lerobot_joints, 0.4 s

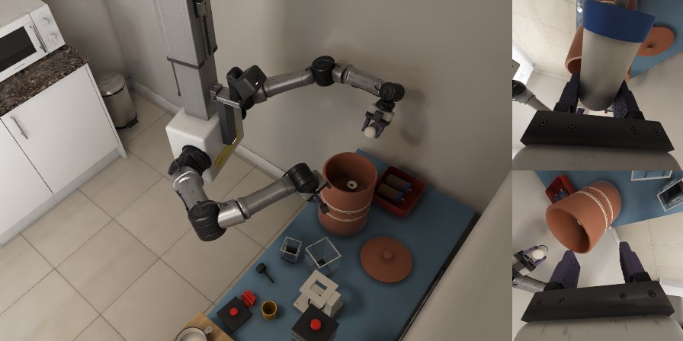R joints 122 42 -102 95 -58 69 -98, 550 -146 1160, 20 45 -87, -46 -74 -49, 62. L joints 108 36 -96 59 -48 97 -69, 623 245 1116, -17 -50 -85, 98 -15 -11, 48. Torso joints 241. Base. Camera 816 -1029 2432, -31 54 -78, 89 45 -5
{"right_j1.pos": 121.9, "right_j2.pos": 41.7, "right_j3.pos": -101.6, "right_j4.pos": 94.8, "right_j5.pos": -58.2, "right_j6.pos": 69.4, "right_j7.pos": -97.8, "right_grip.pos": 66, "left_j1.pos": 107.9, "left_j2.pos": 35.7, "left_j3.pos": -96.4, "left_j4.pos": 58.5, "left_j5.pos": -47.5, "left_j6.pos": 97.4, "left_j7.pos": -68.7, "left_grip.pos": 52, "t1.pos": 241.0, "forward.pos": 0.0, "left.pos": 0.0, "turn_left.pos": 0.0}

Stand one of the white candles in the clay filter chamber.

{"right_j1.pos": 118.7, "right_j2.pos": 29.8, "right_j3.pos": -98.0, "right_j4.pos": 91.2, "right_j5.pos": -58.8, "right_j6.pos": 57.7, "right_j7.pos": -94.6, "right_grip.pos": 66, "left_j1.pos": 107.5, "left_j2.pos": 32.4, "left_j3.pos": -91.5, "left_j4.pos": 64.7, "left_j5.pos": -43.8, "left_j6.pos": 91.9, "left_j7.pos": -69.9, "left_grip.pos": 41, "t1.pos": 241.3, "forward.pos": -0.1, "left.pos": 0.0, "turn_left.pos": 0.0}
